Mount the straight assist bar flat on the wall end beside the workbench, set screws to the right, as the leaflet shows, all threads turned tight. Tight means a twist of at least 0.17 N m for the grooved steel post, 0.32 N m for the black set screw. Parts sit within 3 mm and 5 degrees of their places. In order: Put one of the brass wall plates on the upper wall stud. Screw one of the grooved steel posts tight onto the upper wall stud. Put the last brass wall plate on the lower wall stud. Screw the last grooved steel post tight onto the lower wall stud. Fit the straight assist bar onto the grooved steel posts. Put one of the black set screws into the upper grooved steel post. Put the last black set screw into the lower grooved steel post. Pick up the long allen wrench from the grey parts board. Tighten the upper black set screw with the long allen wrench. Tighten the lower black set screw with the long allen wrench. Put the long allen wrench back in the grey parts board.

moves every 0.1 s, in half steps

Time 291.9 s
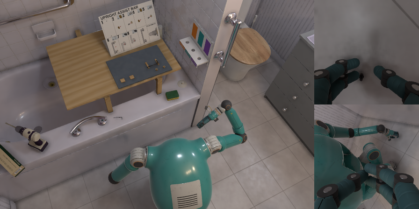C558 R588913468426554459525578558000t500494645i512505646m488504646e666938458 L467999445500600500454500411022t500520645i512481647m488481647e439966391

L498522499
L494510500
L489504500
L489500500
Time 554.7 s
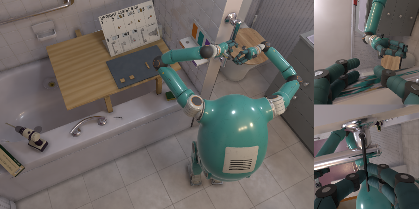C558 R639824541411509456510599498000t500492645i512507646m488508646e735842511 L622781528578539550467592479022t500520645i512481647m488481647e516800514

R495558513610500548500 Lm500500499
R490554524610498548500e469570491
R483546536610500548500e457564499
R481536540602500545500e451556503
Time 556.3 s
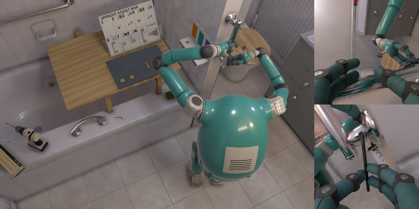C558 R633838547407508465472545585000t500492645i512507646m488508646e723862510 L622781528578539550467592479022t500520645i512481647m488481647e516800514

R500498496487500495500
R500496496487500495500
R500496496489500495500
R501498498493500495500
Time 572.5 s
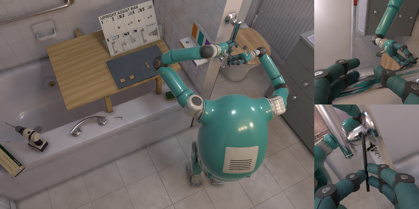C558 R634839549406508466471540587000t500492645i512507647m488508646e723862510 L622781528578539550467592479022t500520645i512481647m488481647e516800514

R493500497501500503500
R493502497
R494502500
R495498496496500498500
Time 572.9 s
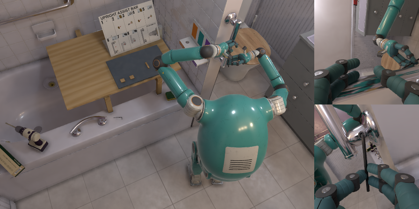C558 R633839548406507466471540587000t500492645i512507647m488508646e723863510 L622781528578539550467592479022t500520645i512481647m488481647e516800514

R499496493493500497500
R500498494489500495500
R500498496487500495500
R500496496487500495500
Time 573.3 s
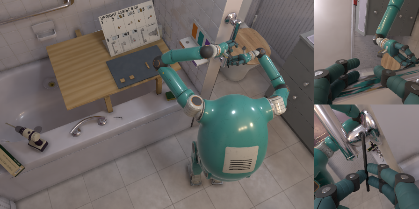C558 R633838547407507465472547584000t500492645i512507647m488508646e724862509 L622781528578539550467592479022t500520645i512481647m488481647e516800514

R502496496489500495500 Lm500499500
R501498498493500497500
hold
R500500500
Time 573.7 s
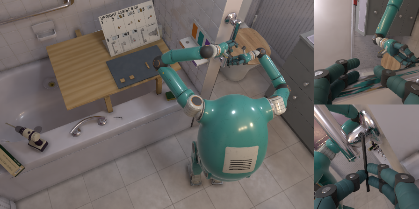C558 R633838546407507465473552581000t500492645i512507647m488508646e725861509 L622781528578539550467592479022t500520645i512481647m488481647e516800514

hold
R500500500498500499500 Lm500500499
R502498496491500496500
R503494493483500493500
R503494493482500492500
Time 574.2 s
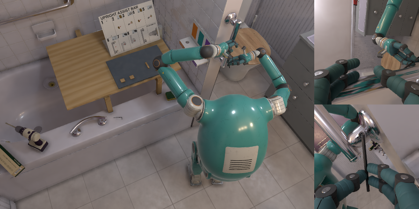C558 R634837545407508464475558578000t500492645i512507647m488508646e726860509 L622781528578539550467592479022t500520645i512481647m488481646e516800515

R503494493480500491500
R503494493480500490500 Lm500499501
R503492493480500490500
R503492493480500491500
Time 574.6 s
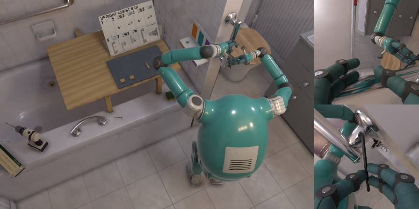C558 R634836544408509463480570568000t500492645i512507647m488508646e728858509 L622781528578539550467592479022t500520645i512481647m488481646e516800514

R503490493480500491500
R503490493480500491500
R503490493480500491500
R500500500500500500500 L500500500
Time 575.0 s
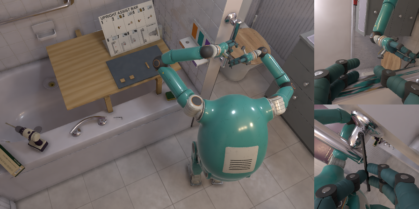C558 R635834542408509462485581557000t500493645i512507647m488509646e730855509 L622781528578539550467592479022t500520645i512481647m488481647e516800514

hold
Ri500475486m500476487
hold
hold
hold
R497498501
Lm500501500
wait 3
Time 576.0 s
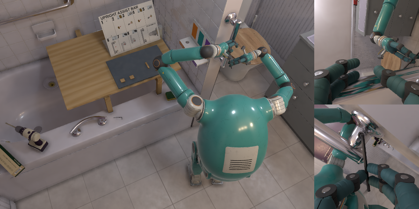C558 R635835542408509462483578560000t500492645i512507647m488509646e729856509 L622781528578539550467592479022t500520645i512481647m488481647e516800515

R498494499494500498500
R499492497487500495500 Lm500499500
R499492497
hold
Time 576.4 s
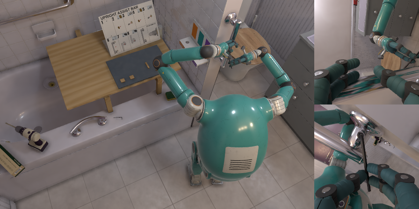C558 R635834542408510462486582555000t500493645i512507647m488509646e730855509 L622781528578539550467592479022t500520645i512481647m488481647e516800515

Rt500527484
hold
hold
R500496500494500498500
R501494498491500496500
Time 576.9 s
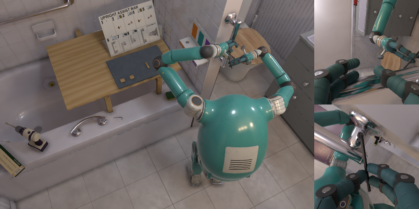C558 R635834542408510461486583553000t500493645i512507647m488509646e730855509 L622781528578539550467592479022t500520645i512481647m488481647e516800514

Lm500501500
hold
hold
R499494497494500498500
R499494497493500497500m500475486
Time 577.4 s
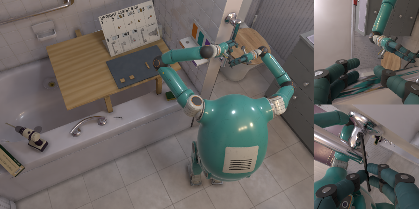C558 R635833542408510461487584552000t500493645i512507647m488509646e730854509 L622781528578539550467592479022t500520645i512481647m488481647e516800515

hold
hold
hold
R500496500496500498500
R501494498494500498500
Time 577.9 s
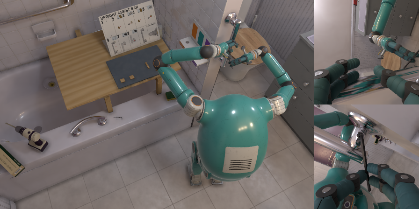C558 R635833541409510461488586549000t500493645i512507647m488509646e731853509 L622781528578539550467592479022t500520645i512481647m488481647e516800515

hold
R498496499497500501500
hold
hold
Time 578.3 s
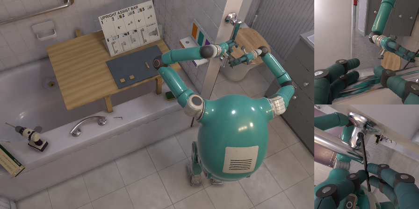C558 R635832541409509461489587547000t500493645i512507647m488509646e731853509 L622781528578539550467592479022t500520645i512481647m488481647e516800515

R495508507520500509500
R493516512539500516500
R495512511530500512500 Lm500501500
hold
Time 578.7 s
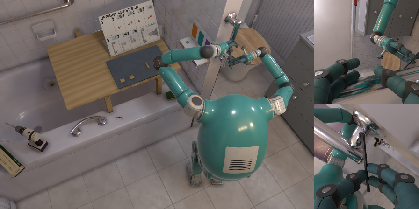C558 R635834543408509462482577562000t500492645i512507647m488508646e729857509 L622781528578539550467592479022t500520645i512481647m488481647e516800515

R497502501
hold
hold
hold
R498502504
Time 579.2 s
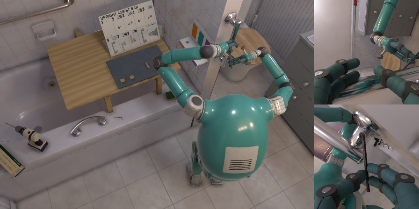C558 R635834543408509462482576562000t500492645i512507647m488508646e729857509 L622781528578539550467592479022t500520645i512481647m488481647e516800515

R500500504
R501500503
R503500503
R503502503
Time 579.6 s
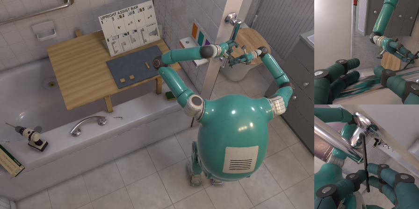C558 R635834543408509462482576562000t500492645i512507647m488508646e729856509 L622781528578539550467592479022t500520645i512481647m488481647e516800515

R503502503i500474485m500476487
R506502502 Lm500499500
R507500503
hold
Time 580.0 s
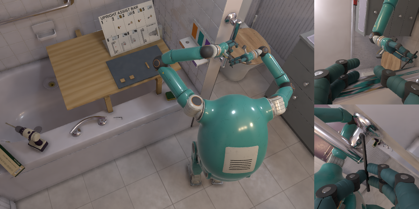C558 R636834544408509462482576562000t500492645i512507647m488508646e729856509 L622781528578539550467592479022t500520645i512481647m488481647e516800515

hold
R500502500
hold
R506500502 L500500494
R522498505501500498500 L505502478497500503500
R538488498500496489500 L512506462490502509500
